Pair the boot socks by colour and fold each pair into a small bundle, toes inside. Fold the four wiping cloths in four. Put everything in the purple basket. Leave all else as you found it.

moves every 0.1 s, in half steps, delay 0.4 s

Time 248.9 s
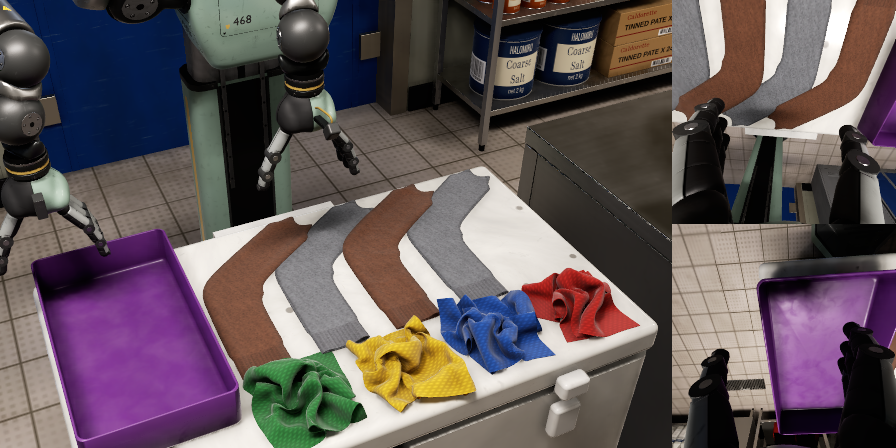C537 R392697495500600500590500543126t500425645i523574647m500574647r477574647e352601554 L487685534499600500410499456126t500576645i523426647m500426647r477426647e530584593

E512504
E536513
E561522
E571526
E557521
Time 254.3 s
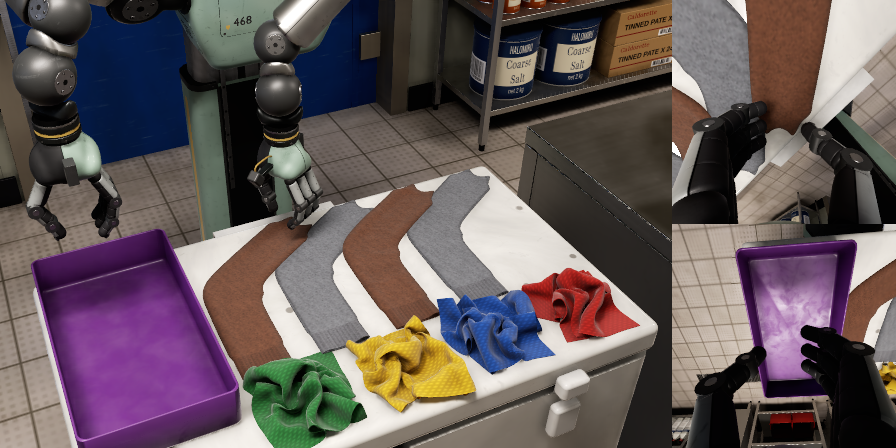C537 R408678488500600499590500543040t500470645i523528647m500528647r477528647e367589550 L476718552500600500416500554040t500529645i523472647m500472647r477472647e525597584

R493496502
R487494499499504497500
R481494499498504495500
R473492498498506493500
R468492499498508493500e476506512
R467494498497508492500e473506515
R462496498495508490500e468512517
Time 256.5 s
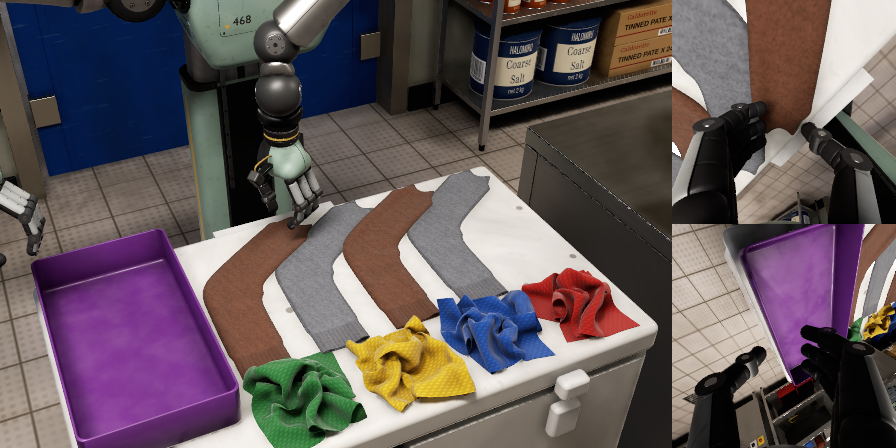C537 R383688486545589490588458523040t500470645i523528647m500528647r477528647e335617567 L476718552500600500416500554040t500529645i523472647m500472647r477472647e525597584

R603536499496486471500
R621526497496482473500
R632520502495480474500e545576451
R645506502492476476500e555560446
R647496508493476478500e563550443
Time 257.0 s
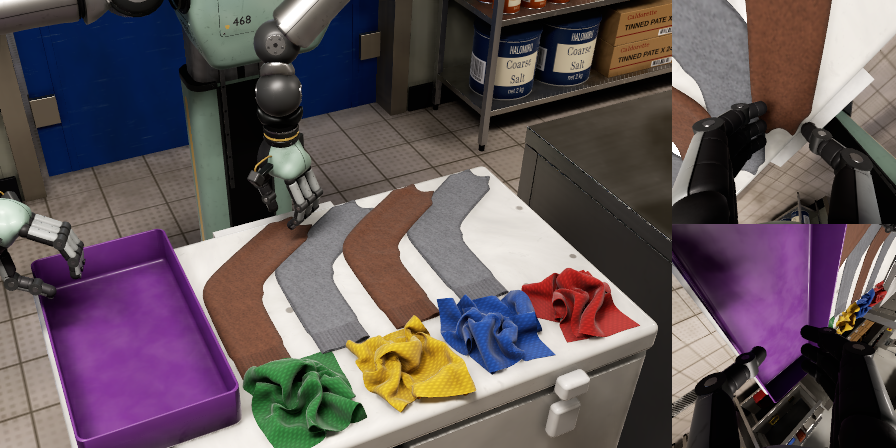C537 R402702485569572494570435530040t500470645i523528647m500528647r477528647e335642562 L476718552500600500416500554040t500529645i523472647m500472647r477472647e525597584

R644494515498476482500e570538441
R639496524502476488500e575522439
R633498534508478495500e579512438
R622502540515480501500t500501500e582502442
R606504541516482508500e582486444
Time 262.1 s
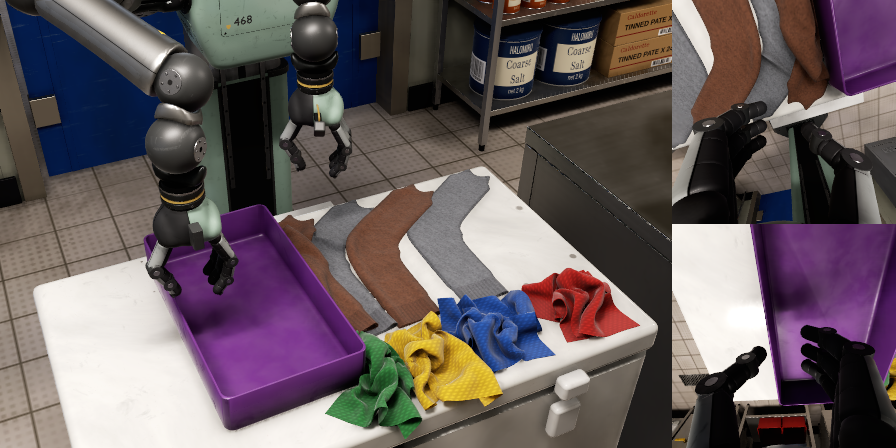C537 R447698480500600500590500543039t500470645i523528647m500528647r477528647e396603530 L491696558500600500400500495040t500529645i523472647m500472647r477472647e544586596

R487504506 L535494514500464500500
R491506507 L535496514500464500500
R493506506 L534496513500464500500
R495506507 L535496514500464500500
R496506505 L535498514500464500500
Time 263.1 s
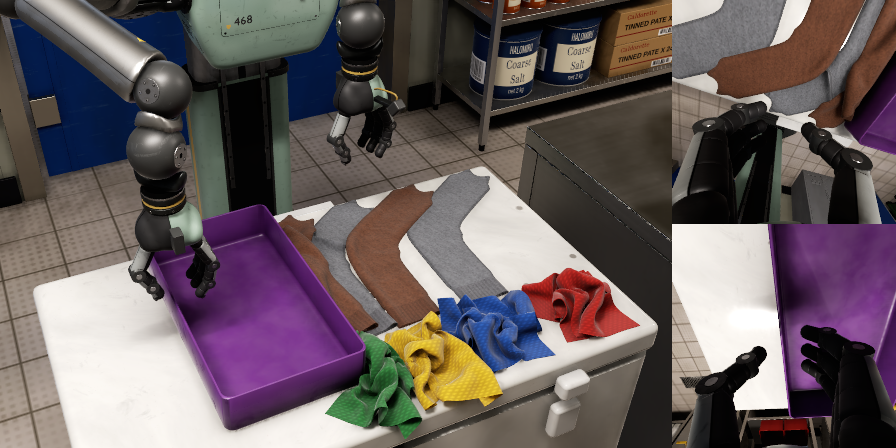C537 R441702482500600500590500543039t500470645i523528647m500528647r477528647e389605530 L509693563499600500427499432040t500529645i523472647m500472647r477472647e561588606

R501506503 L538498517500464500500e527506523
R501506503 L538498517500464500500e527508523
R501508503 L538498517500464500500e527508525
R500510504 L540498518500462500500
R500508504 L540500518500464500500
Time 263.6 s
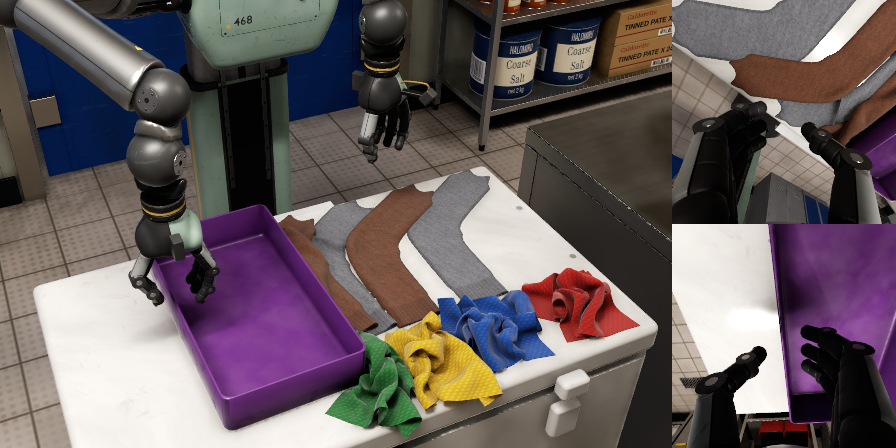C537 R440705482500600500590500543039t500470645i523528647m500528647r477528647e388608529 L520693567500600500457500410040t500529645i523472647m500472647r477472647e570589613

R501508503 L542500518500464500500
R501510503 L542498518500464500500
R499510502 L542498518500464500500
R499510502 L542500518501464498500
R499510502 L545500517501464498500
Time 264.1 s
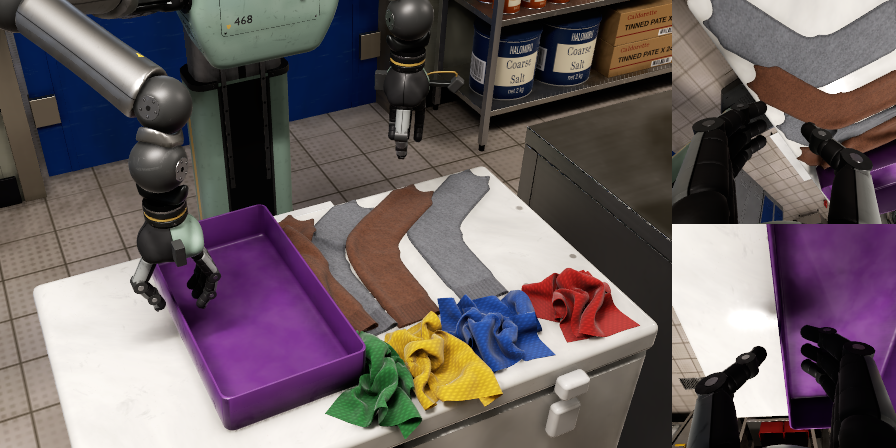C537 R441707482500600500590500543039t500470645i523528647m500528647r477528647e388610529 L529693570500600500487500401040t500529645i523472647m500472647r477472647e577591620

R499510502 L545498517498464499500e519506535
R499510502 L544498519498464499500
R500510504 L543498521500464500500
R500512504e500516496 L544498519500462500500
R499512502e498522495 L546498520501464498500
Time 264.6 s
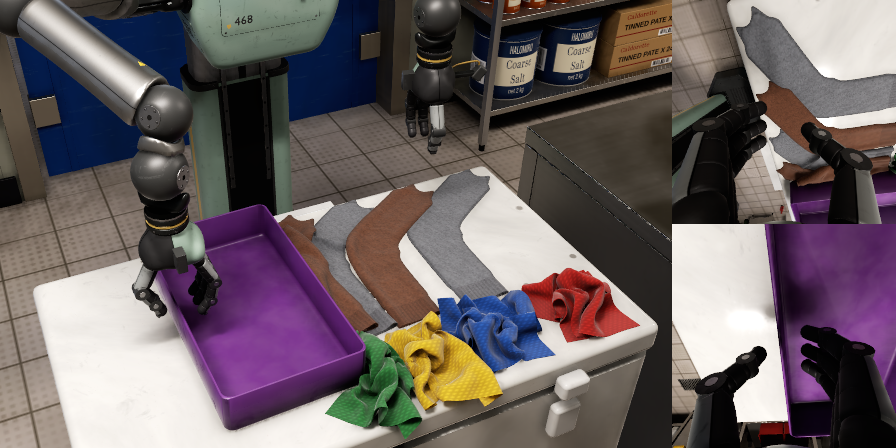C537 R441711482500600500590500543039t500470645i523528647m500528647r477528647e389611528 L541693575500600500521500402040t500529645i523472647m500472647r477472647e584594629

R497512501e500518496 L546498520501464498500
R499510502e501514496 L546500520500464500500
R499510502e503510497 L544500519500466500500
L529498513500478500500
R501500503 L509498505
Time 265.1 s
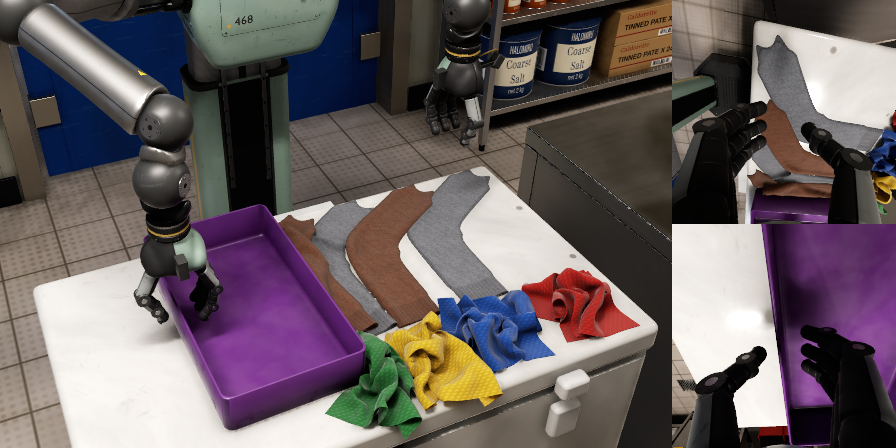C537 R441714482500600500590500543039t500470645i523528647m500528647r477528647e388616527 L555693580500600500556500417040t500529645i523472647m500472647r477472647e590598642

hold
hold
hold
hold
hold
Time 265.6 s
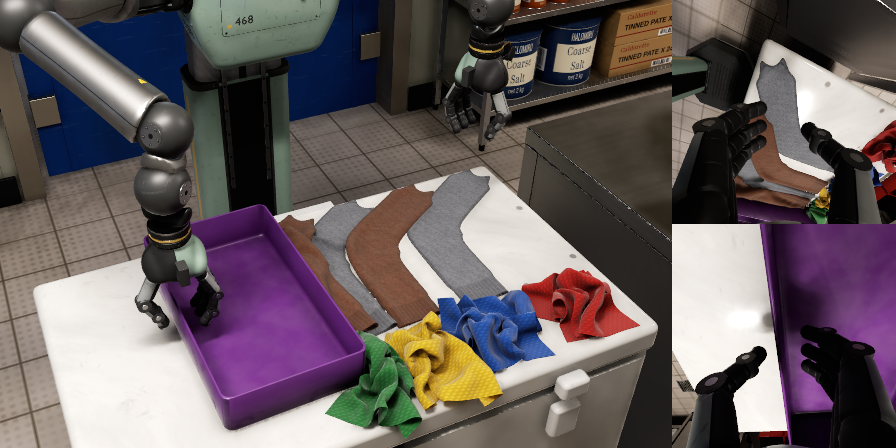C537 R441716482499600500590500543039t500470645i523528647m500528647r477528647e388617527 L562693583499600500571500430040t500529645i523472647m500472647r477472647e592600647

L497498501
hold
hold
hold
Rt500502500i500498500m500498500r500498500
Rt500505500i500495500m500495500r500495500
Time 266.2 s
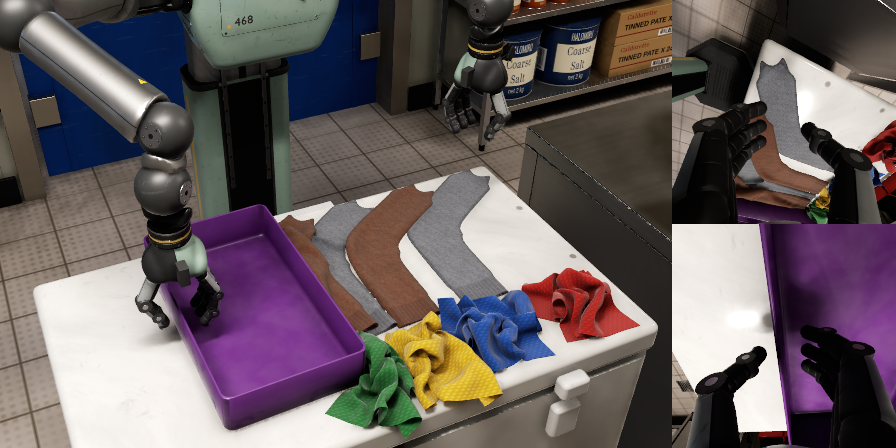C537 R441716482500600500590500543039t500470645i523528647m500528647r477528647e388617527 L562693582500600500571500430040t500529645i523472647m500472647r477472647e592600646

Ri500495500m500495500r500495500
Rt500505500i500495500m500495500r500495500
Rt500505500i500495500m500495500r500495500
Rt500505500i500495500m500495500r500495500
Rt500505500i500495500m500495500r500495500
Rt500505500i500495500m500495500r500495500
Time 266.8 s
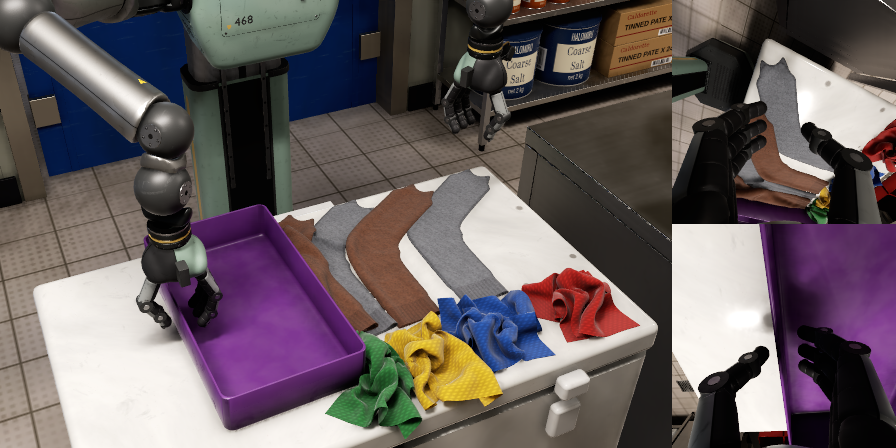C537 R441716482500600500590500543031t500474645i523523647m500523647r477523647e388617527 L562693582500600500571500430040t500529645i523472647m500472647r477472647e592600646

Rt500505500i500495500m500495500r500495500
Rt500505500i500495500m500495500r500495500
Rt500505500i500495500m500495500r500495500
Rt500505500i500495500m500495500r500495500
Rt500505500i500495500m500495500r500495500
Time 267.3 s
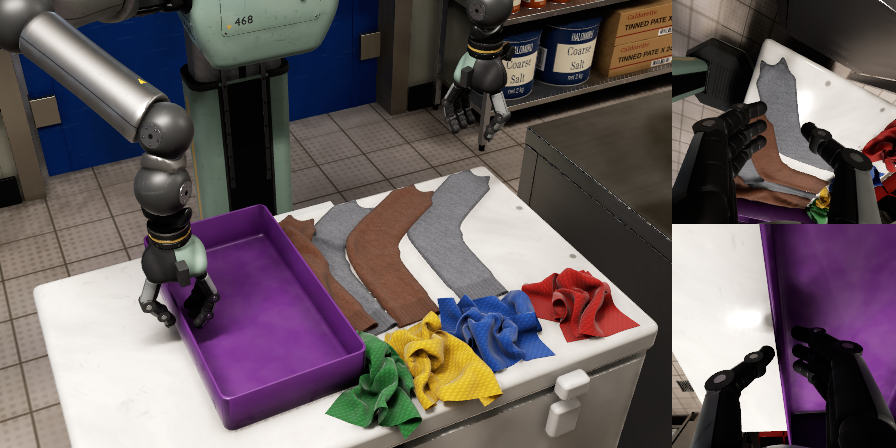C537 R441716482500600500590500543018t500481645i523517647m500517647r477517647e388617527 L562693582500600500571500430040t500529645i523472647m500472647r477472647e592600646

Rt500501500i500494500m500494500r500494500
Rt500499500i500494500m500494500r500494500
Rt500502499i500499499m500499499r500499499
Rt500509497i500497498m500497498r500497498
Rt500515494i500495497m500495497r500495497
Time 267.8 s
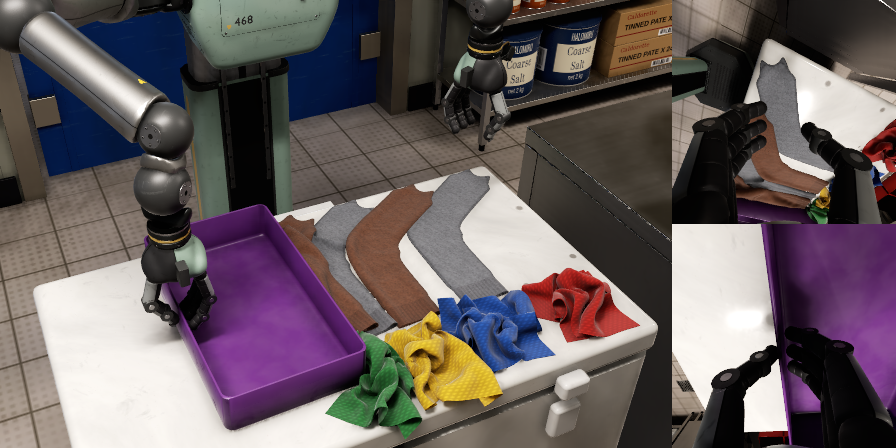C537 R441716482500600500590500543005t500486645i523510647m500510647r477510647e388617527 L562693582500600500571500430040t500529645i523472647m500472647r477472647e592600646

Rt500517493i500493497m500493497r500493497
R499498502r500492497
Ri500492497m500492497
hold
hold
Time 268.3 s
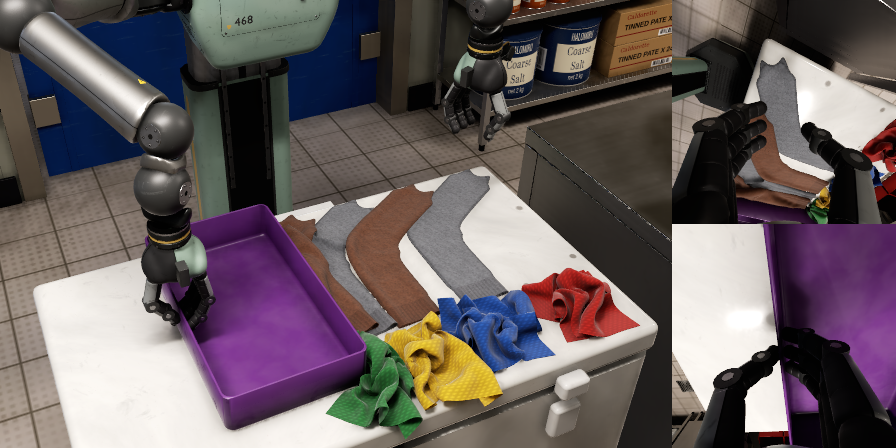C537 R441716482500600500590500543000t500489644i523506646m500506646r477506646e388617527 L562693582500600500571500430040t500529645i523472647m500472647r477472647e592600646

hold
hold
R497498501
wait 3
R492498499
R486498497
R481498495
R479498494
R475498493
R471498491
R466498489
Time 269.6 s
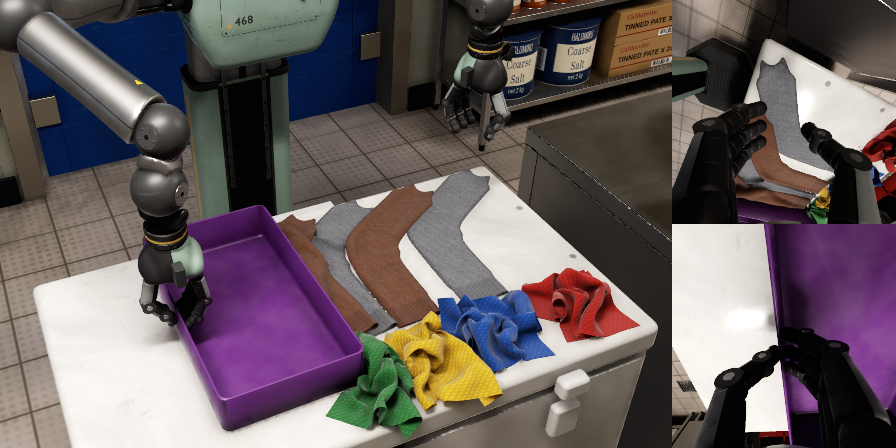C537 R439716482500600500590500543000t500489645i523506646m500506646r477506646e387617527 L562693582499600500571500430040t500529645i523472647m500472647r477472647e592600646

R462498487
R458498486
R456498485
R454498485
R455498483
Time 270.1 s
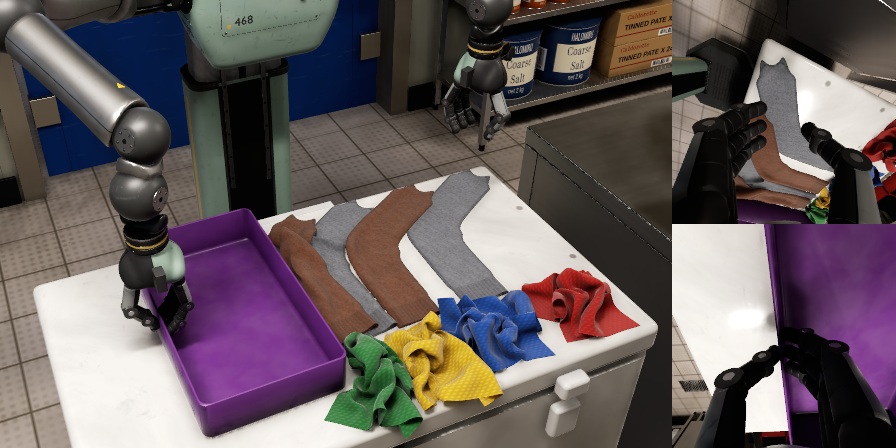C537 R432716479500600500590500543000t500489645i523506646m500506646r477506646e384617528 L562693582499600500571500430040t500529645i523472647m500472647r477472647e592600646

R453498482
R453498482
R453498484
R456498485
R462498487
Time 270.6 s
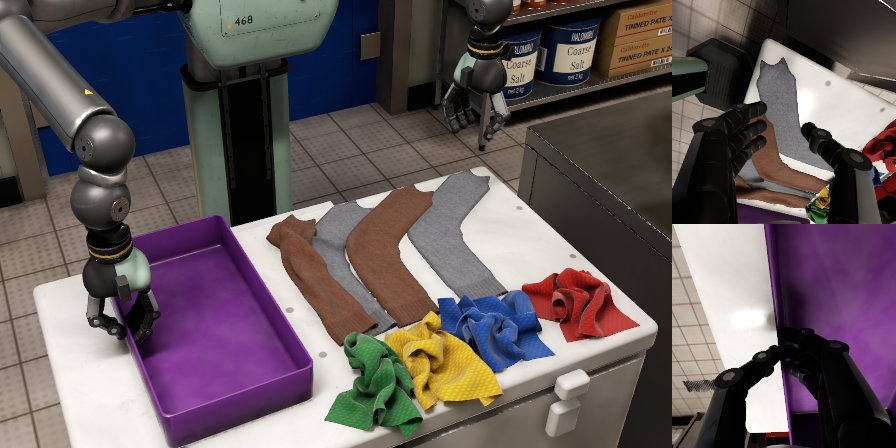C537 R419716474500600500590500543000t500489645i523506646m500506646r477506646e378618530 L562693582500600500571500430040t500529645i523472647m500472647r477472647e592600646

R465498486
R468498488
R473498492498500499500
R479498494
R482498495
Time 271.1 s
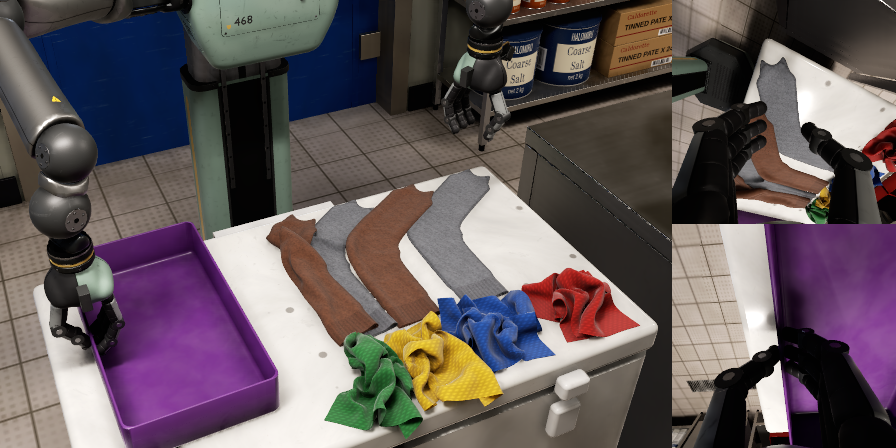C537 R409716469500600500590500543000t500489645i523506646m500506646r477506646e375619531 L562693582500600500571500430040t500529645i523472647m500472647r477472647e592600646

R484498496
R486498497
hold
hold
hold
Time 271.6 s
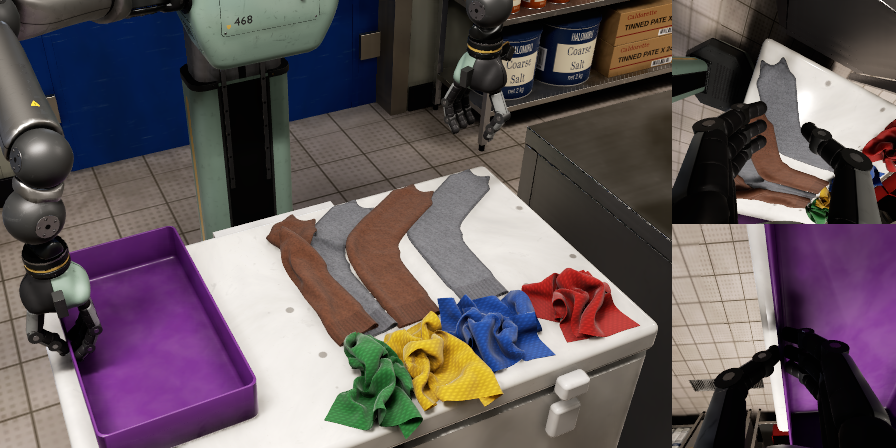C537 R402716466500600500590500543000t500489645i523506646m500506646r477506646e373620531 L562693582500600500571500430040t500529645i523472647m500472647r477472647e592600646

Rt500507497i500496498m500496498r500496498
Rt500501500i500499500m500499500r500499500
Rt500499500i500501500m500501500r500501500
Rm500501500r500501500
Rt500499500i500501500m500501500r500501500
Ri500502500m500502500r500502500
Rt500495500i500506500m500505500r500505500
Rt500490499i500510500m500510500r500510500
R499498504t500488499i500513500m500512500r500512500
Rt500488500i500513500m500513500r500513500
Rm500510500r500510500
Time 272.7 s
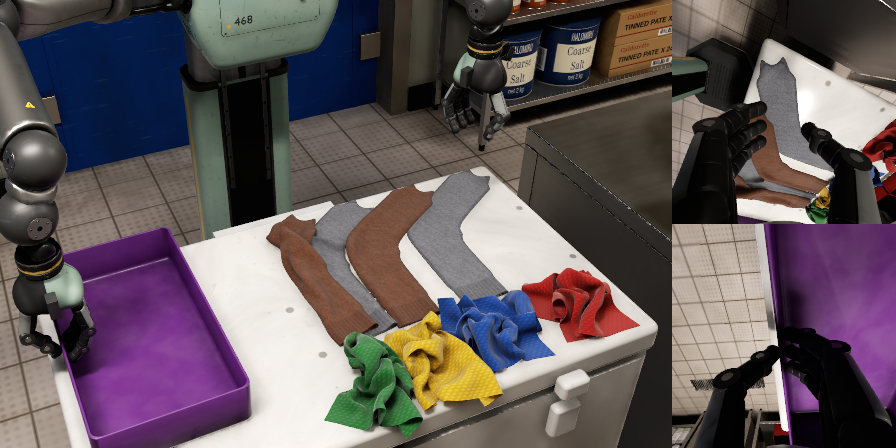C537 R400716466500600500590500543003t500487645i523508646m500508647r477508647e373620531 L562693582500600500571500430040t500529645i523472647m500472647r477472647e592600646

Rt500496500i500506500
hold
hold
hold
hold
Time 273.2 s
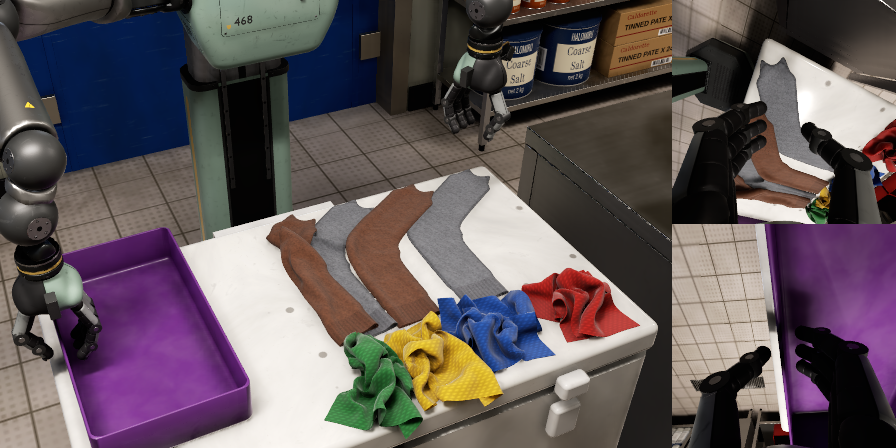C537 R400717466500600500590500543030t500474645i523523646m500522646r477523647e373620531 L562693582500600500571500430040t500529645i523472647m500472647r477472647e592600646

R502458501
R503422499t500498500i500502500m500502500r500502500
R506422500t500497500m500503500
R508448501i500502500r500502500
R519470501m500501500
R533484504
